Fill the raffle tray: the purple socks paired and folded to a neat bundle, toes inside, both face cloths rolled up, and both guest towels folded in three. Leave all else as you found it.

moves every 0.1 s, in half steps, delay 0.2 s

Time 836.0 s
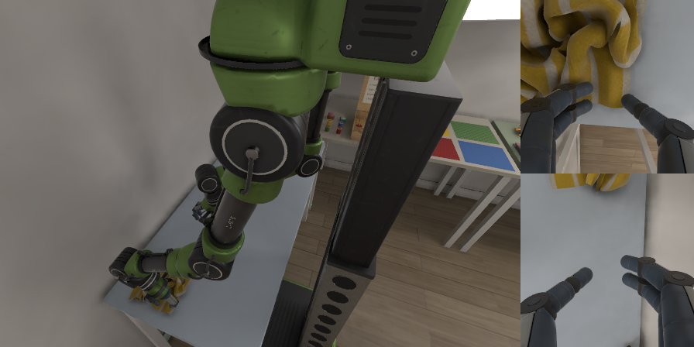C541 R443692404454587518419450532033t500474645i512524647m488525647e537636425 L413731341499600501593501464032t500525646i512476647m488475646e469631331

hold
hold
hold
hold
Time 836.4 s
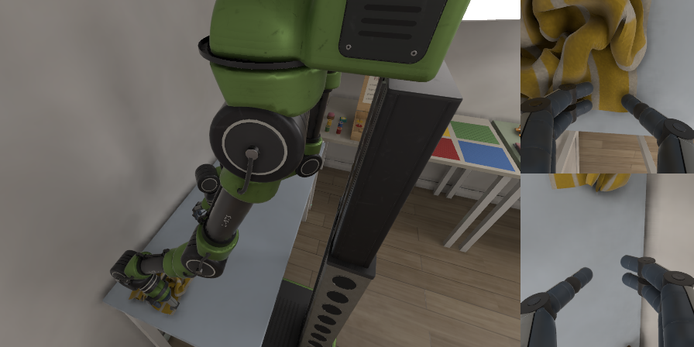C541 R443692404454587518419450532033t500474645i512524647m488525647e538636425 L413734341500600501593500464032t500525646i512476647m488475646e467630331

hold
L502500502
L502502502
L502504500
L502504500
L502504500
Lt500501500
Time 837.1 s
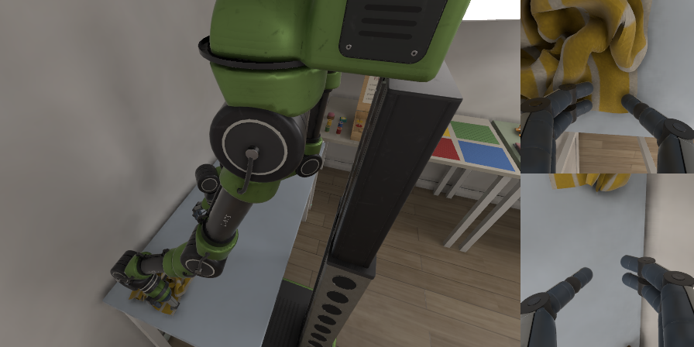C541 R443692404454587518419450532033t500474645i512524647m488525647e538636425 L413734341500600501593500463032t500525645i512476647m488476646e466630332

hold
Lm500500501
hold
Li500499500
Lt500497500i500504500m500504500
Lt500496500m500505500
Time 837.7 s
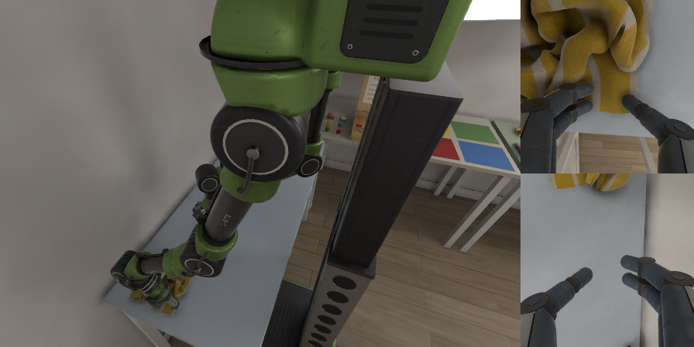C541 R444692404454587518419450532033t500474645i512524647m488525647e537636425 L412734341500600501593500463032t500526645i512476646m488476646e466630332

Lt500496500i500504500
L502502500t500496500i500505500m500504500
Lt500496500m500504500
Lt500496500i500504500m500504500
Lt500496500i500505500m500504500
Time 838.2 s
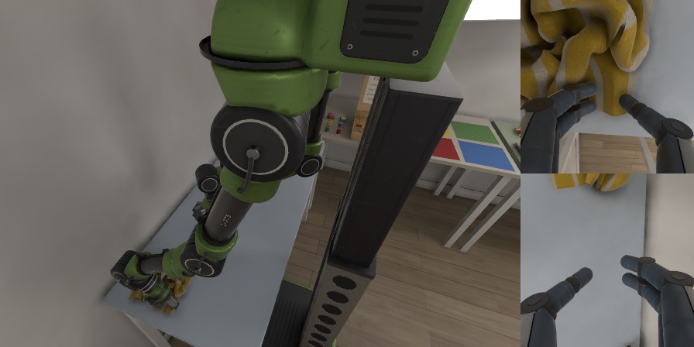C541 R444692404454587518419450532033t500474645i512524647m488525647e537636425 L412735341500600501593500463022t500521645i512481646m488481646e466630332

L504502500t500496500m500504500
Li500505500
Lt500497500i500505500m500504500
Lt500497501i500505500m500503501
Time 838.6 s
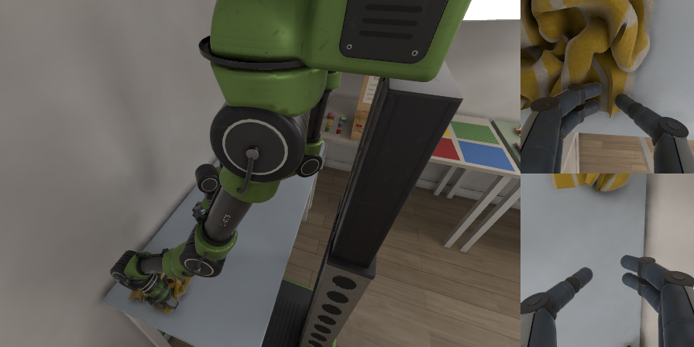C541 R443692404454587518419450532033t500474645i512524647m488525647e537636425 L412735341500600501593500463013t500517645i512486646m488486646e466630332

Lt500497501i500505500m500503501
Lt500496500i500505500m500504500
L502504500t500495500i500505500m500505500
Li500505500m500505500
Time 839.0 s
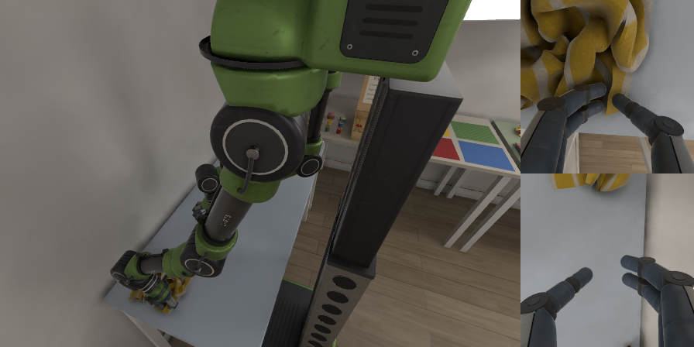C541 R444692404454587518419450532033t500474645i512524647m488525647e537636425 L413734341500600501593500463005t500513645i512492647m488490647e466630332

L502502500t500501500i500506500m500505500
Lt500501500i500506500m500506500
Li500505499m500506499
Lt500499500i500502499
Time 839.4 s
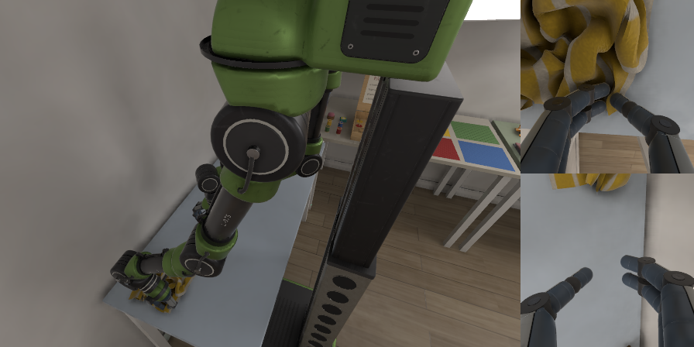C541 R444692404454587518419450532033t500474645i512524647m488525647e537636425 L412734341500600501593500463001t500513646i512496648m488493647e466630332

Lt500488495i500509495m500508496
Lt500479490i500516491m500515492
Lt500473485i500521488m500520489
L502500500t500475486
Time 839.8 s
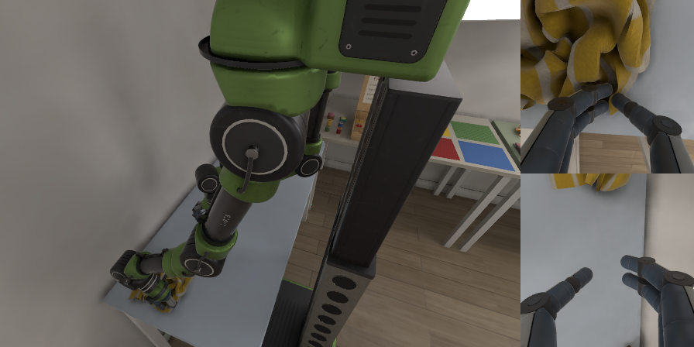C541 R443692404454587518419450532033t500474645i512524647m488525647e537636425 L412734341500600501593500463000t500512645i512498647m488497646e466630332

L502500500m500518490
L502502500
hold
hold
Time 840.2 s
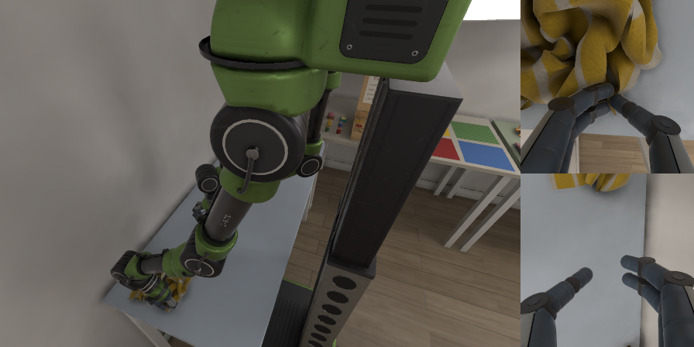C541 R443692404454587518419450532033t500474645i512524647m488525647e537636425 L413735341500600501593500464000t500510644i512499646m488498646e466630332

L502504500
hold
hold
L502502500
hold
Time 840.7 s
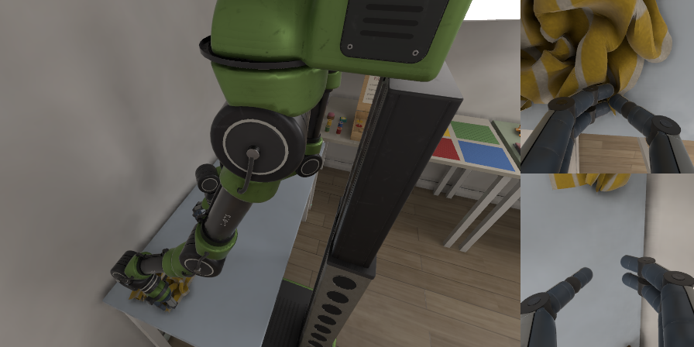C541 R444692404454587518419450532033t500474645i512524647m488525647e537636425 L413735341500600501593500464000t500510644i512499646m488498646e465630332

hold
L502504500
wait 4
L502492500501500506500
L504482498504500514500
L507468495506500521500
L509456493509502529500
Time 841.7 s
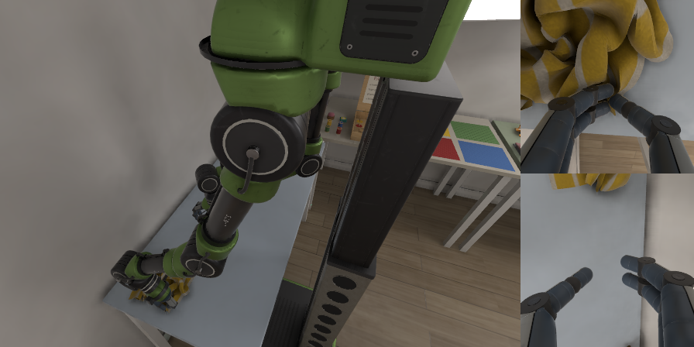C541 R443692404454587518419450532033t500474645i512524647m488525647e537637425 L412734341498600501593503464000t500510644i512499646m488498646e469631331

L511452493512502533500
L511452491512500535500
L509456489512500535500
L507460487514500535500
